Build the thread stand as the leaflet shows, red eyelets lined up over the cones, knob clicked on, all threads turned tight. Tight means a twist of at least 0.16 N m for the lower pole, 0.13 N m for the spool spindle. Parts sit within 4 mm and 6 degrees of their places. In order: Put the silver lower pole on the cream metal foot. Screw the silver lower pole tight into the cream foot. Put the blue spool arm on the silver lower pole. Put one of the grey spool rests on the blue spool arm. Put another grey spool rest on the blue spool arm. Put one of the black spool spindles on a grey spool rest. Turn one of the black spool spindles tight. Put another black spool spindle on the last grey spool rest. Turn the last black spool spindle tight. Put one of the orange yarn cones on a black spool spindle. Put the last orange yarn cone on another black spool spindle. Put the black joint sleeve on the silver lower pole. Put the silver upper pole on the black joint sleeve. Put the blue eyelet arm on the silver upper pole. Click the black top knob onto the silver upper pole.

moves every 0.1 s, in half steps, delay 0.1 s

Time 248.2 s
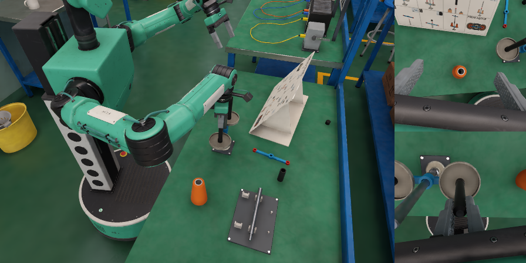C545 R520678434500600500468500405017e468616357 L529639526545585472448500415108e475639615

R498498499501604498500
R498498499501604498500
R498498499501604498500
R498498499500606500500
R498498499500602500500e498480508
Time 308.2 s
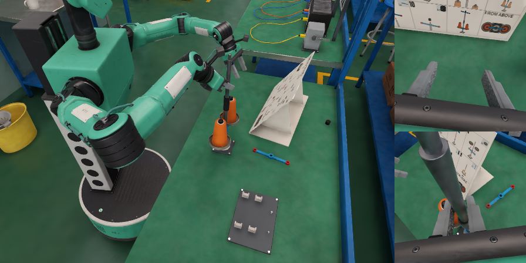C545 R529645452567563538550500413036e453605347 L549679524545585472447500415069e475655613

R498500499
hold
hold
R496496499
R489492495
R480488490
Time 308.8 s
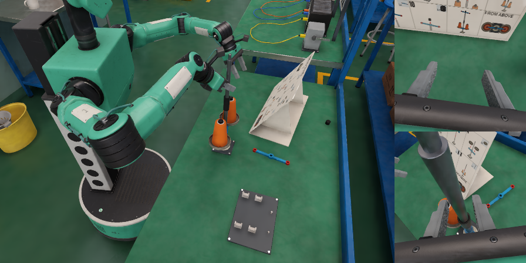C545 R528645452567563538550500413036e453605347 L549679524545585472447500415069e475655613

R468484479
R457480468500502500500
R454480448499506502500
R459482431499510504500e441504459
R472486414498516506500e435508457
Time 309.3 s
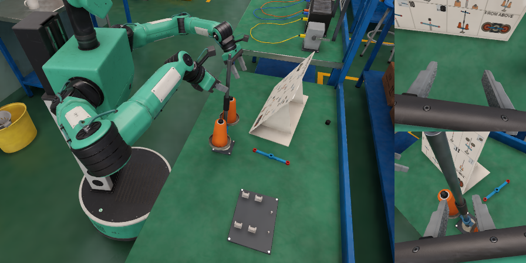C545 R519641443568564536547500412036e441606338 L549679524545585472447500415069e475655613

R483492402498520508500e435516457
R489496395499524510500e438524460
R490496392499526510500e441526465
R491496390497526510500e442528468
R493496390497524510500e447528473
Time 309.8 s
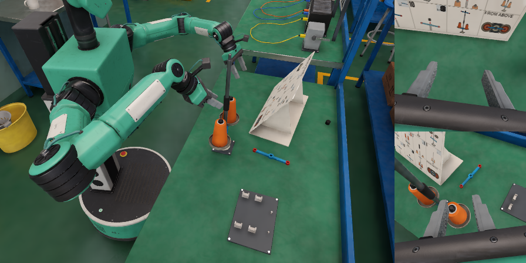C545 R515640416568569522528503404036e423612327 L549679524545585472447500415069e475655613

R493496390499526510500e449526476
R493496390500526508500e451526481
R491496390498526508500e455526484
R491496390497526510500e462524488
R492496392497526510500e468522489
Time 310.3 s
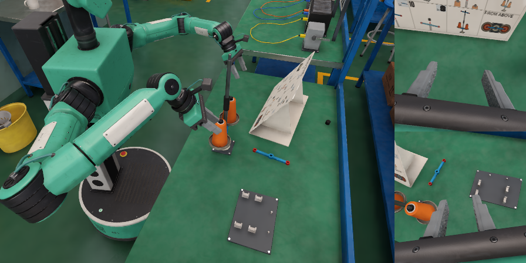C545 R513639385565575506505504400036e409620321 L549679523545585472447500415069e475655613

R492494392497526510500e472520490
R491494390499526510500e473516493
R490496392499526510500
R490496392497526510500
R490494394498524508500
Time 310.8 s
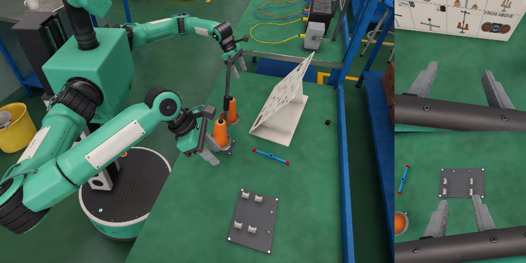C545 R511639356558581491481503402036e401625319 L549679523545585472447500415069e475655613

R491494404498522508500
R493496419498520508500
R494496445498514506500
R495496465498508501500
R496496482498504499500
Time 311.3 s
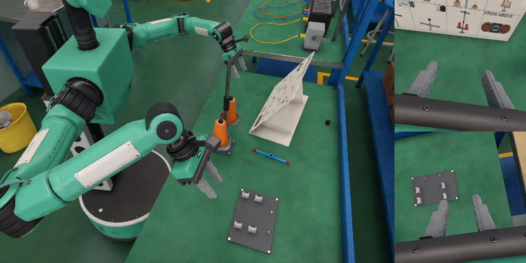C545 R509638334550585482465500406036e399627319 L549679523545585472447500415069e475655613

hold
hold
hold
hold
hold
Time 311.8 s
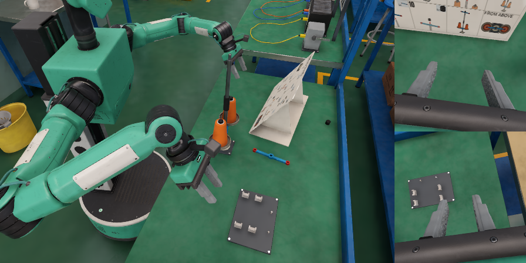C545 R509638333550585481464500407036e399627319 L549679523545585472447500415069e475655613

R498496506
hold
hold
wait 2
B500499505
B501498513
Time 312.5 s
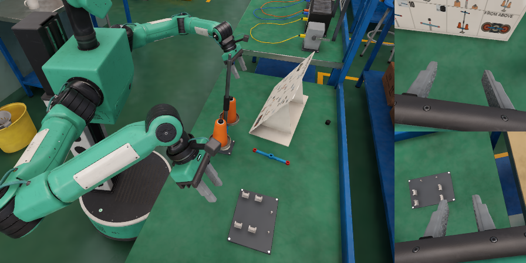C545 R509638333550585481464500407036e400627319 L549679523545585472447500415069e474655614

B501496523
B501494532
B502493541
B503492549
B503490556
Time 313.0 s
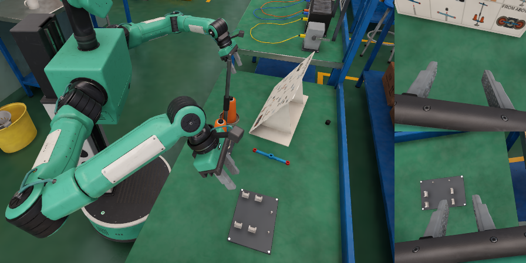C545 R526638346552585487475500403036e422627319 L544679540548585478457500410069e457655621

B503489563
B504488569
B504487573
B504486578
R498498501 B505486580
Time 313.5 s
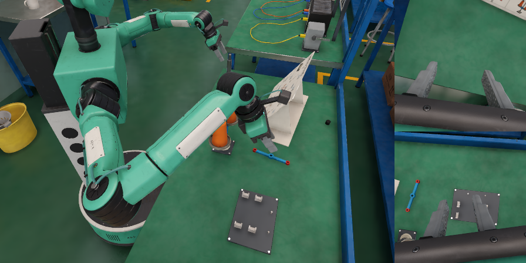C545 R557638380553585500500500400036e465627329 L526679572552585490481500402069e420655629

B505486582
B505486582
B504486581
B504487578
B504487576
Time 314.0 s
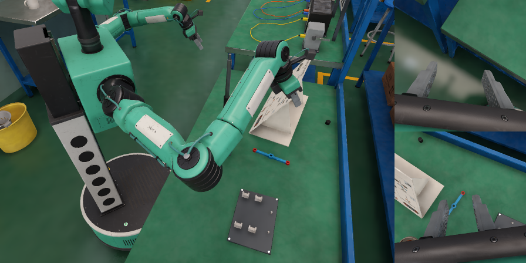C545 R582638429551585516530500405036e509627353 L495679603552585506512500401069e376655626

B504487571
B504488566
B504490560
B503491552
B502492545
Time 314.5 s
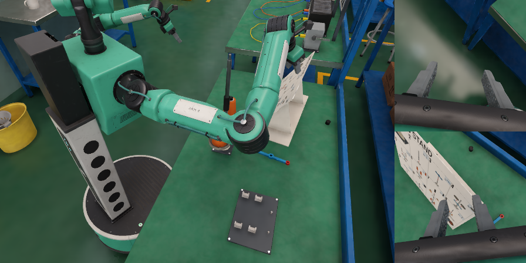C545 R590638474545585528553500415036e538627381 L463679621549585519536500407069e344655615

B502494537
B501496527
B501497517
B500498508
hold
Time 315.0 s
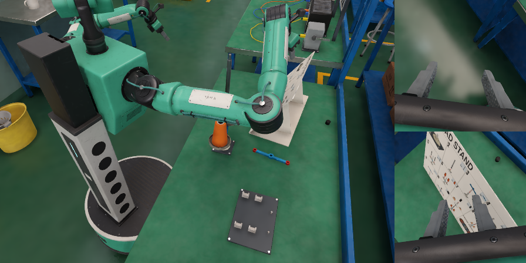C545 R590638494542585533561500421036e546627393 L447679626547585524546500411069e332655609

hold
hold
hold
R494504490500504500500
R489512478499510502500
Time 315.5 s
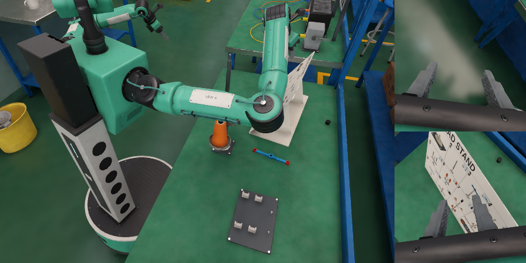C545 R590638494542585533561500421036e546628392 L447679626547585524546500411069e332655609

R483524462499518502500
R477536448501524502500
R472546434501530504500
R469552425498536506500
R465556422498538506500
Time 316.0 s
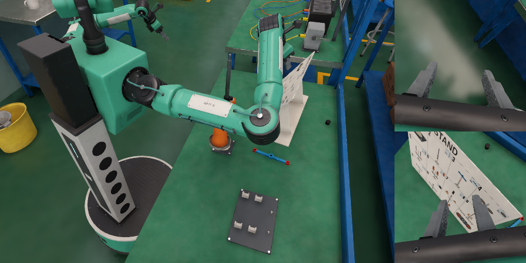C545 R585648481546586523543502410036e542637383 L448679626547585524546500411069e332655609

R465556422500538506500
R465556422500538506500
R465558422498538506503
R468562429498538508500e469542469
R471568438498536508500
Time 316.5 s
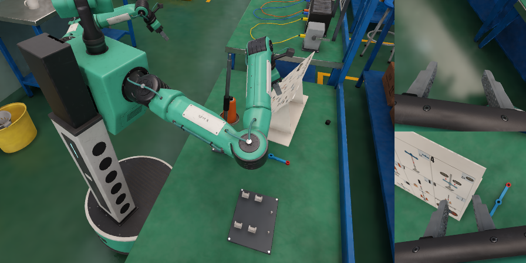C545 R576664460546589507508503400039e532649371 L448679626547585524546500411069e332655609

R475576448500536506500
R477584454500538506500
R480586459498538506500
R481588464498538506500e483512485
R482588466500534506500e484514489
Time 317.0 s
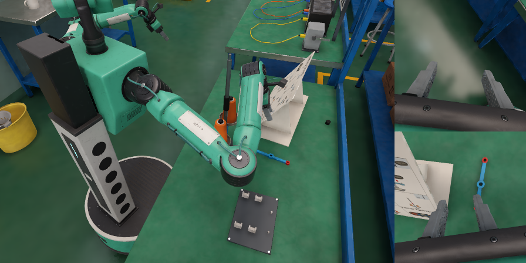C545 R570687447540591491473502404039e525655364 L448679626547585524546500411069e332655609

R486586469500530506500e488500491
R488576474499526504500e496482493
R491562481499518502500
R495542488499510502500
R499524496
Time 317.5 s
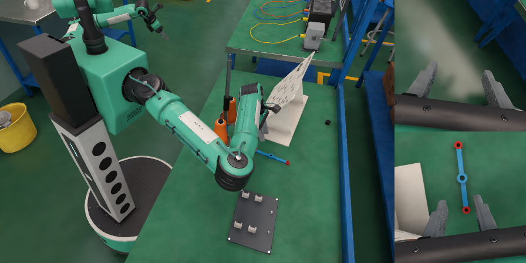C545 R567707440533593482451500413039e523654362 L448679626547585524546500411069e332655609

R501510498
R498502499
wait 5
R500498500
hold
hold
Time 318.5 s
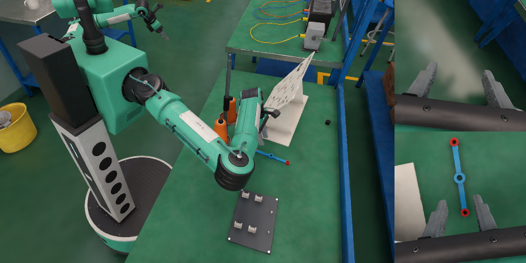C545 R568710440532593481451500413039e523653362 L448679626547585524546500411069e332655609

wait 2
Re506480502
Re508468502
Re508468502
Re508470502
Re508470502
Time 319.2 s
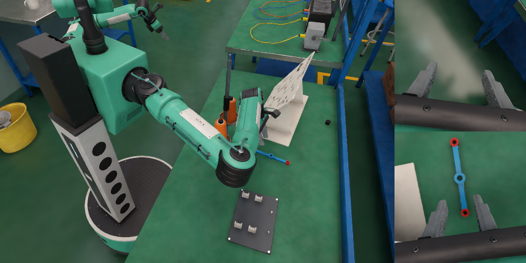C545 R568710440532593481451500413039e524647362 L448679626547585524546500411069e332655609

Re507476504
Re507478504
R498498499e505476505 Le502498501
Re505474504
R496500499502500501500e505476505 Le504500501
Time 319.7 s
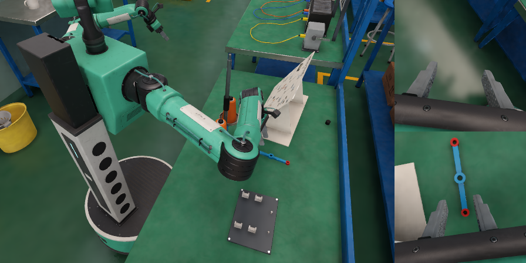C545 R568710440533593481451500413039e525640363 L448679626547585524546500411069e332655609

Re504478507
R498498499e505478505
Re506476508
Re506476508
Re505480505
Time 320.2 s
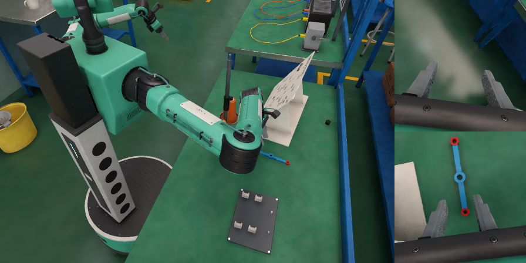C545 R568710440533593482451500413039e526634364 L448679626547585524546500411069e332655609

R498498499e505480505
Re507478512
Re507478512
Re506478510
Re506476510
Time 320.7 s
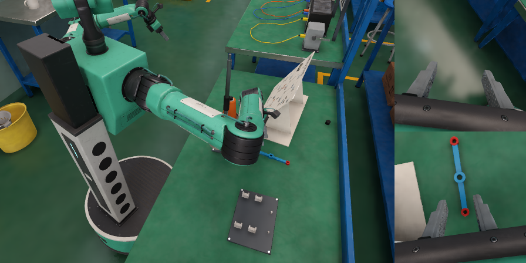C545 R568710440533593482451500413039e527627366 L448679626547585524546500411069e332655609

R497500497e505476512
Re505474512
Re505474512
Re506474516
R498498499
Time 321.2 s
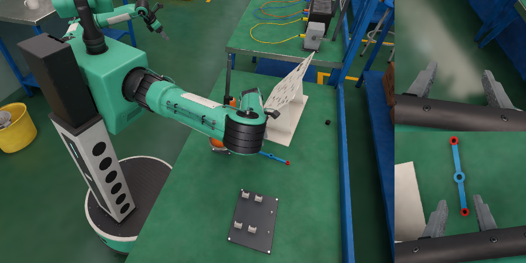C545 R568710440533593482451500413039e528620369 L448679626547585524546500411069e332655609

hold
hold
hold
hold
R501506498
R503516497500502500500
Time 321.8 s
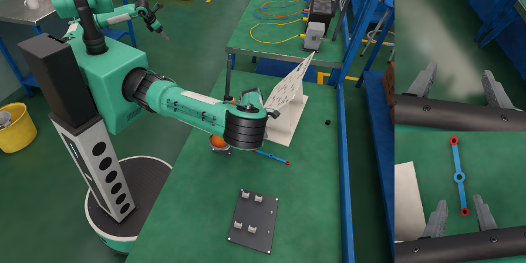C545 R568710440533593482451500413039e528619369 L448679626547585524546500411069e332655609

R506528493
R510538492
R513548491
R511550491500502500500
R509546490
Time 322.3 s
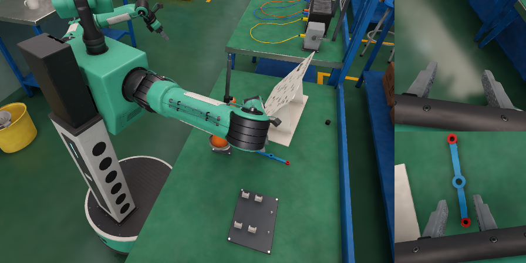C545 R571722438532593481449500414039e531624371 L448679626547585524546500411069e332655609

R506536493500500500500
R503524497
R501514498
hold
hold
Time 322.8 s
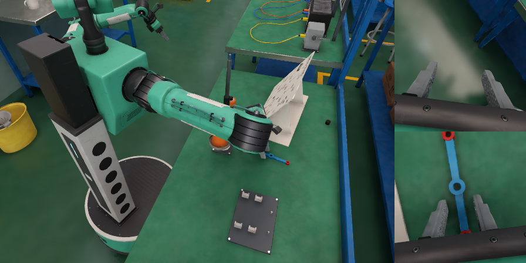C545 R572728437532593481449500414039e533627373 L448679626547585524546500411069e332655609

hold
R500496500500500500461
hold
hold
hold
hold
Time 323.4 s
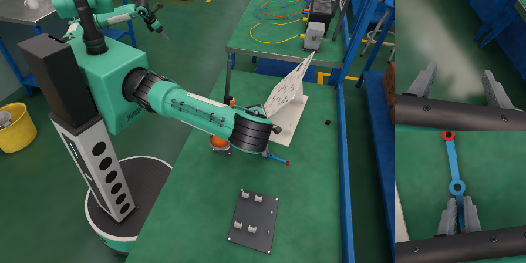C545 R572728437532593481449500414011e533627373 L448679626547585524546500411069e332655609

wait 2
R498488499
R498476499501498498500
R497458497501494498500
R491442494500488500500
R489426489500478500500
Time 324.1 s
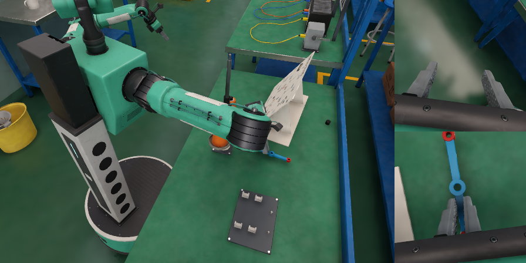C545 R572720437533593483454500411011e530621370 L448679626547585524546500411069e332655609

R487414486500472500500
R486408484500466500500
R484406483500464500500
R482406483500462500500
R482406483500462500500
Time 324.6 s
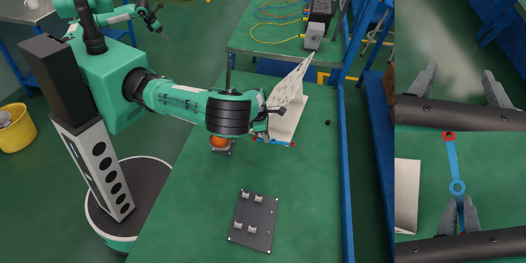C545 R568696433537593494483500401011e511600364 L448679626547585524546500411069e332655609

R482406483500462500500e414452473
R482406483499462502500e415466471
R482408481499464502500e416478473
R482406483500464500500e421492472
R481408487500462500500e434524461
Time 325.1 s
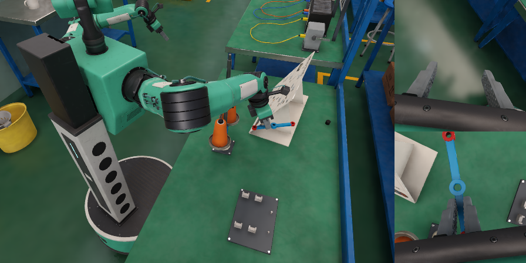C545 R563671428537593506518500402011e487591356 L447679626547585524546500411069e332655609

R477408492500462500500e454554454
R471412498500462500500e477574456
R467414508500462500500e489558470
R460416518500462500500e500540484
R454418525498462499500e522546487
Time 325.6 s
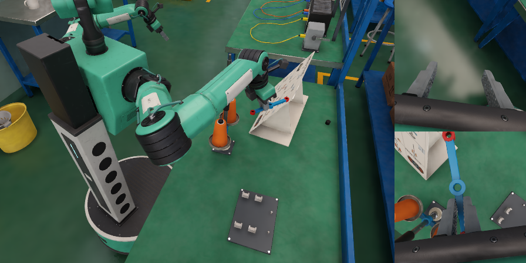C545 R555647429533592519551500414011e480605346 L448679626547585524546500411069e332655609

R453418529498462499500e535540495
R453420529499462502500e534520503
R453420529499462502500
R451418528500462500500
R451420528500462500500e527480516
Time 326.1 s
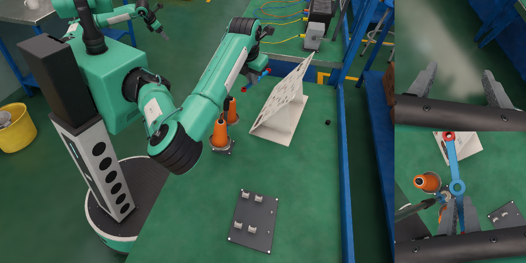C545 R542625437524593529578499438011e487611346 L448679626547585524546500411069e332655609

R451420526499464502500e524470519
R453426527499466502500e530474521
R458436526499468502500
R468456520499474502500
R478474513502482501500
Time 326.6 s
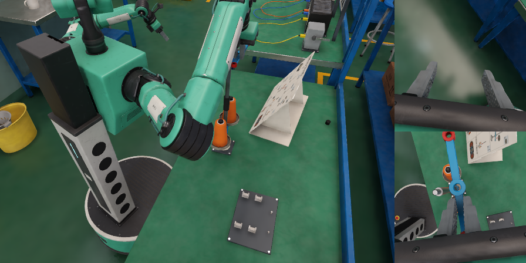C545 R530607443514593534593499464011e493604351 L448679626547585524546500411069e332655609

R486490506502490501500
R493500502
R498504499500498500500
hold
R498498499
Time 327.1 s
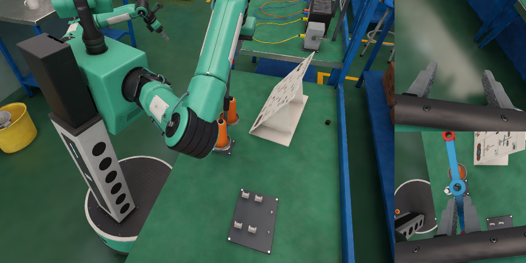C545 R529607444512593535595499469011e495605351 L448679626547585524546500411069e332655609

hold
R496498499
R492500500
R485502500500502500500
R479502502501504498500
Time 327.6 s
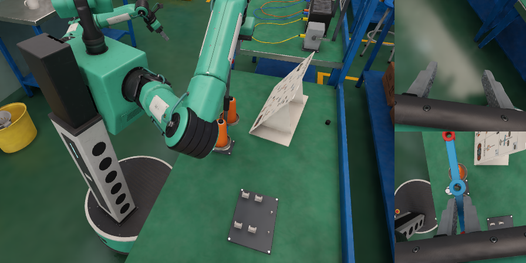C545 R527607445512593535595499468011e494605351 L448679626547585524546500411069e332655609

R474504503502504499500
R479504502
R485504500
hold
hold
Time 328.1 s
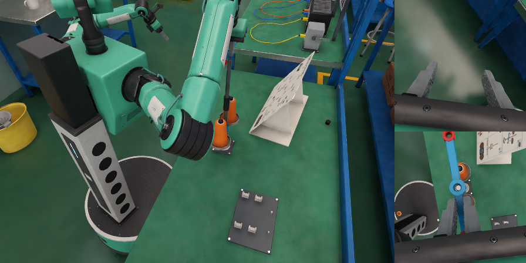C545 R523608446514592536594499467011e492605350 L448679626547585524546500411069e332655609

hold
R499500498
hold
R499502498
R499506498498502499500
R498508499
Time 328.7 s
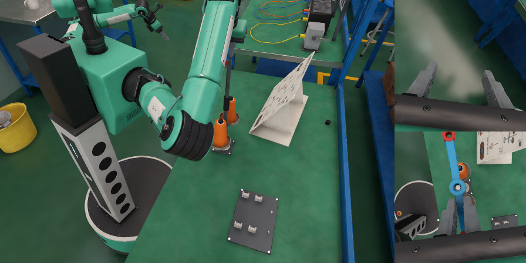C545 R524609445514593535594499466011e492606350 L448679626547585524546500411069e332655609

R498508499500500500500
R498508499
R499508498
R497508497
R497506497
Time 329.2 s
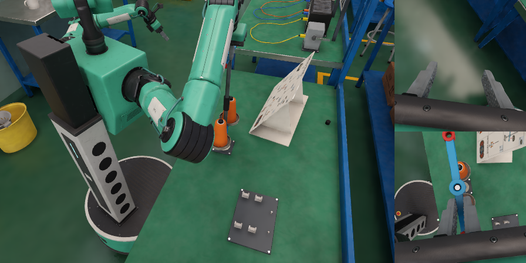C545 R523612446513593535594499466011e492607349 L448679626547585524546500411069e332655609

R498506499
R498508499
R499510498
R497508497
R497506497
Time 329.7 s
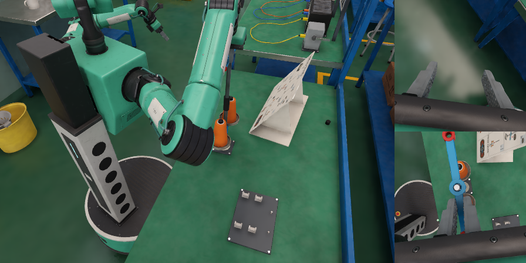C545 R523615445513593535594499466011e492609349 L448679626547585524546500411069e332655609

R498508499
R498508499
R499508498
R501498498
R500498500
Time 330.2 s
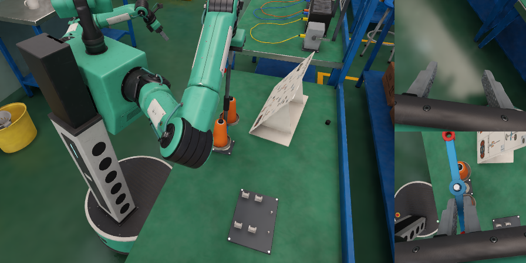C545 R523615445514592536594499466011e492610348 L447679626547585524546500411069e332655609

hold
hold
hold
hold
R499500498500500500523
hold
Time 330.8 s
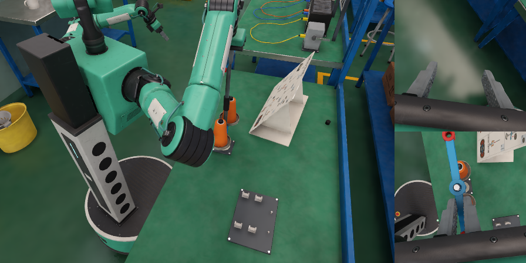C545 R524615446513593535594499466017e492609349 L447679626547585524546500411069e332655609

hold
R498498499
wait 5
R497500497
hold
hold
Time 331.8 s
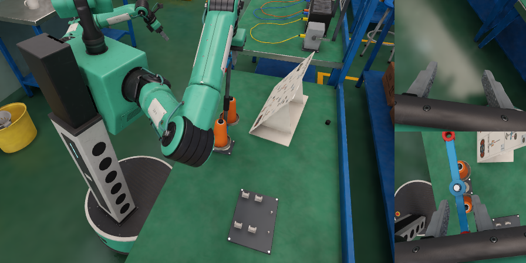C545 R523616446513593535594499466034e492610349 L448679626547585524546500411069e332655609

R499498498
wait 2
R497488497
R497476495
R503464490
R509456484
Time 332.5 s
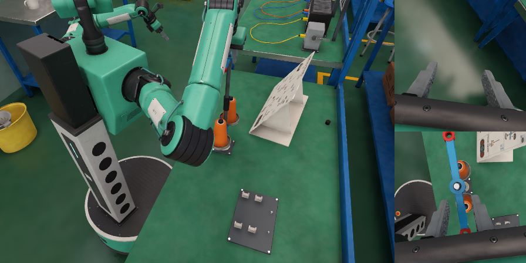C545 R523612445513593535594499466034e492608349 L447679626547585524546500411069e332655609

R527458478
R546468477500498500503
R564496478502496501500
R575524483504494499500
R578552488505492497500
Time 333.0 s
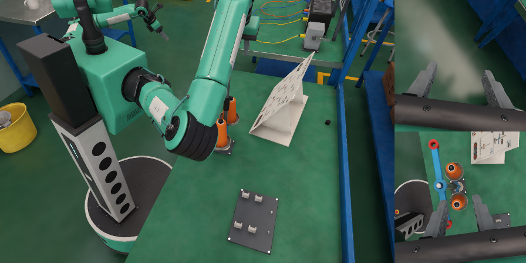C545 R535606440512592537595500468037e498610351 L447679626547585524546500411069e332655609

R576572494507490498500e526550497
R573584499507488498500
R570586500507488498503
R570588502509488496500
R570590502509490496500
